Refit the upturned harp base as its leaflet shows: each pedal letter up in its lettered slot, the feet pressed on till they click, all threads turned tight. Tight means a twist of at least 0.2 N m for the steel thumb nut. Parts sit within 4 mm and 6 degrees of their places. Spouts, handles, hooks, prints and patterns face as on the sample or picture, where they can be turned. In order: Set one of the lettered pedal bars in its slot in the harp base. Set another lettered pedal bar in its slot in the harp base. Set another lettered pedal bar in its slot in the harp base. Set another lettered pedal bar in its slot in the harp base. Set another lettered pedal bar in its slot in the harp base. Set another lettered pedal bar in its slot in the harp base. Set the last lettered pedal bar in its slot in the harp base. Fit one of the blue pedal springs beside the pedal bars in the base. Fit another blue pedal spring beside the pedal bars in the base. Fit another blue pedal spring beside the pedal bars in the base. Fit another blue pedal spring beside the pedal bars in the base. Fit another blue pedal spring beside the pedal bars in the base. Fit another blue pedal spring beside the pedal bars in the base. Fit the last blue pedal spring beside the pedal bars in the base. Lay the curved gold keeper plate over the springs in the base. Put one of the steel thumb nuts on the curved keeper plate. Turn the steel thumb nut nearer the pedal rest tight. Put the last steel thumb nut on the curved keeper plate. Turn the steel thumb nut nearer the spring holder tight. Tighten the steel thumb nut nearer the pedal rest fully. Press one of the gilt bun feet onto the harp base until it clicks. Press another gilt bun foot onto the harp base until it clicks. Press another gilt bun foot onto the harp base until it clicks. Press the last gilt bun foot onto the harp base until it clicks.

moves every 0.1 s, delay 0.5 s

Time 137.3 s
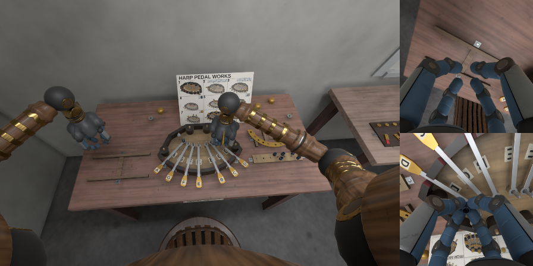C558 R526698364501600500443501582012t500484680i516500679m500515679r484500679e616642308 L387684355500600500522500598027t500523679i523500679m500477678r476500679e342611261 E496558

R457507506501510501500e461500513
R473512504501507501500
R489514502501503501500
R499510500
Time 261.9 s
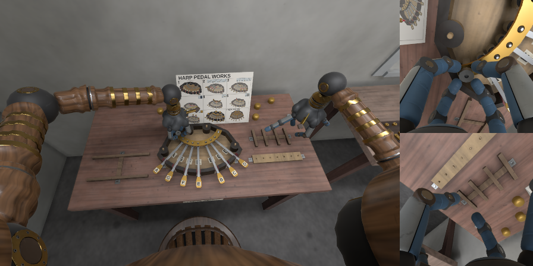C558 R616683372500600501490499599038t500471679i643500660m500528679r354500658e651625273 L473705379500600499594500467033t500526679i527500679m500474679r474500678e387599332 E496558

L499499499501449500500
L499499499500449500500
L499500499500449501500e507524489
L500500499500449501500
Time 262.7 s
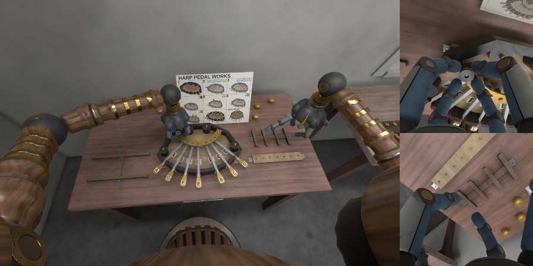C558 R616683372500600500490499599038t500471679i643500660m500528679r354500658e651625274 L473705379500600500538500592033t500526679i527500679m500474679r474500678e386617323 E496558

L499500498500450501500
L499499499500447501500
L500500499500448500500
L500500499501456500500
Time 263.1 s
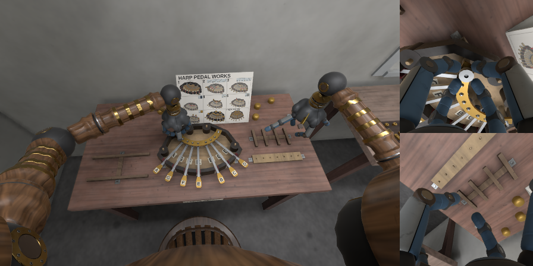C558 R616683372500600500490499599038t500471679i643500660m500528679r354500658e651625274 L473705379500600500466500594033t500526679i527500679m500474679r474500678e388626317 E496558

L499500499501467500500
L499499499500481500500
hold
hold
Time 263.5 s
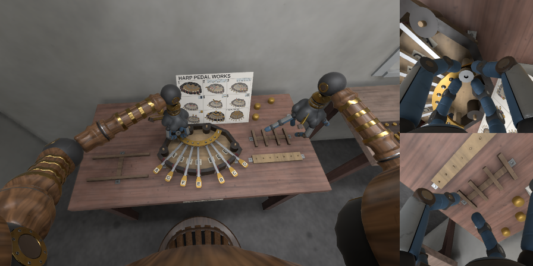C558 R616683372500600500490500599038t500471679i643500660m500528679r354500658e651625274 L473705379500600500411500546033t500526679i527500679m500474679r474500678e393635312 E496558

Lt500498500i499500501m500502500r501500501
Lt500495500i496500501m500506500r504500501
Lt500495500i495500500
Lt500495500i494500500m500506500r506500500
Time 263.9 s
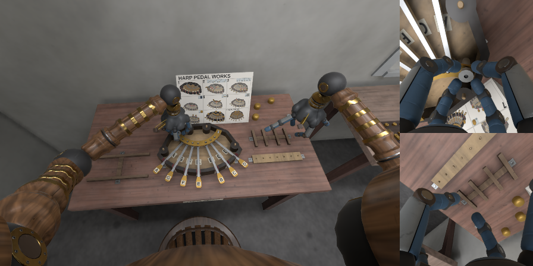C558 R616683372500600501490499599038t500471679i643500660m500528679r354500658e651625274 L473705379500600500400500497033t500526679i527500679m500474679r474500678e397642308 E496558

L499500498t500500499i496500499m500501499r506500499
Lt500497498i496500498m500505498r504500498
Lt500493497i491500495m500510495r509500495
Lt500489495i486500492m500515492r514500492
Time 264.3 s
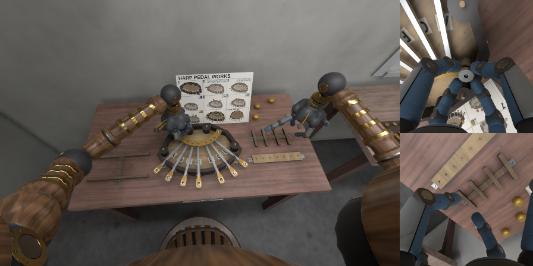C558 R616683372500600500490500599038t500471679i643500660m500528679r354500658e651625274 L473705379500600500400500496027t500523679i525500680m500476679r476500679e397642308 E496558

Li487500493r513500493
L499499499500509500500t500491495
L499499499500521500500m501514493
L499499499500535500500r514499493
L499499499500547500500t500490495i486501493m502515492r515498492
L499499499500552500500m502516492
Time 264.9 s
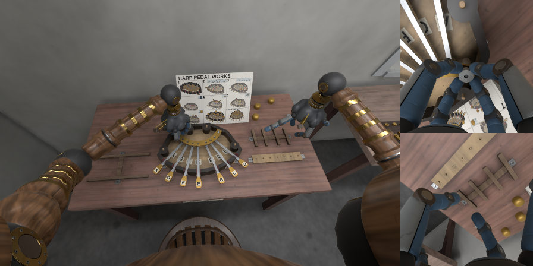C558 R616683372500600500490500599038t500471679i643500660m500528679r354500658e651625274 L473705379500600500400500496024t500522679i522500679m500478679r479500679e397642307 E496558

L499499499500553500500
L499499499500553500500
L499499499500552499500e493477514
L499499499499551499500
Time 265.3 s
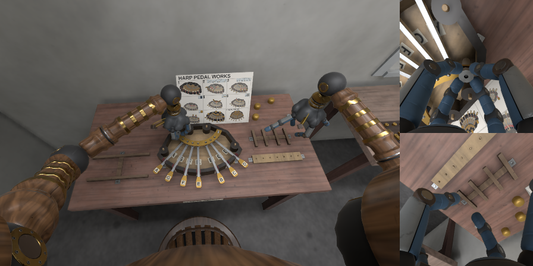C558 R616683372500600501490499599038t500471679i643500660m500528679r354500658e651625274 L473705379500600500404500527023t500521679i522499679m499478679r479501679e394638310 E496558

L499499499500551500500
L499499499500551500500
L498498499500551500500e498480512
L498498499500551500500
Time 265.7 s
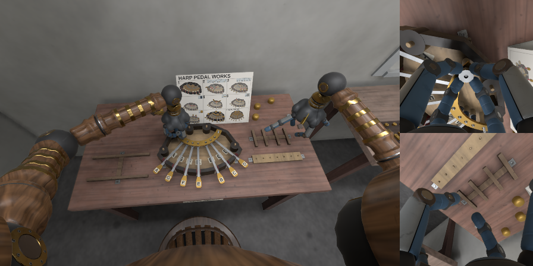C558 R616683372500600500490499599038t500471679i643500660m500528679r354500658e651625274 L473705379499600500452499588023t500521679i522500679m499478679r479501679e389626318 E496558

L499499499500551499500
L499499499499550499500
L499498499500549500500
L499498499500549500500e503483510
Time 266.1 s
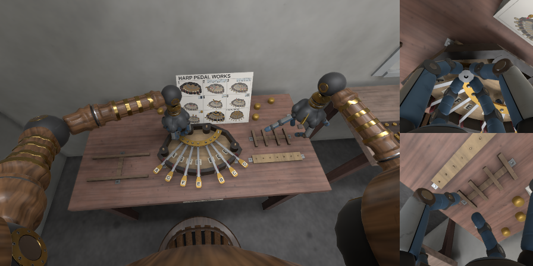C558 R616684372500600500490499599038t500471679i643500660m500528679r354500658e651625274 L473705379499600500528500596023t500521679i522500679m499478679r479501679e387616324 E496558

L499498499500549500500
L499498500500549500500i486502492m503515492r514498492
L499499499500549500500
L499498499500549500500e504486507
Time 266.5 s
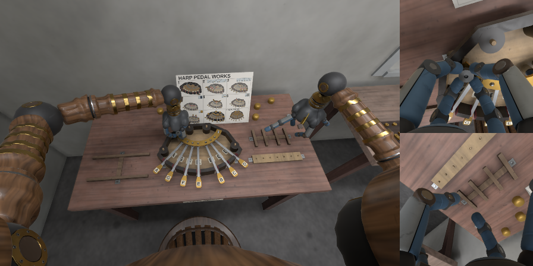C558 R616683372500600501490499599038t500471679i643500660m500528679r354500658e651625274 L473705379500600500587500549023t500521679i522500679m499479679r479501679e386606329 E496558

L499498500499548500500
L499499500499548500500
L499498499500549499500
L499498499500549499500
